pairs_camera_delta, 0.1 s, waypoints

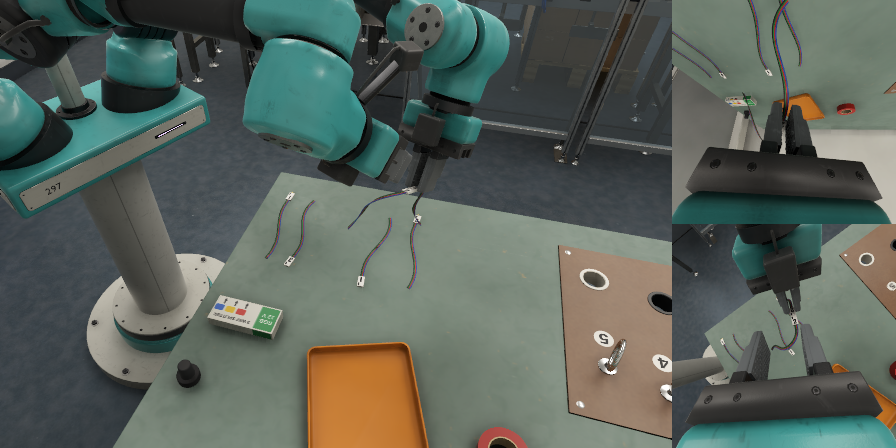R 57 -82 579, 49 14 86, 73 48 -49, 40. L 122 -62 671, -26 90 36, 79 41 -46, 9. Camera 1400, -1 -72 -70

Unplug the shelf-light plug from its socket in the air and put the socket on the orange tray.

R: position x=+24 y=-5 z=+16 rotation rx=+0.0 ry=-1.8 rz=-1.7 | L: position x=-6 y=-12 z=+0 rotation rx=-1.8 ry=-0.4 rz=+3.3 grip=-9
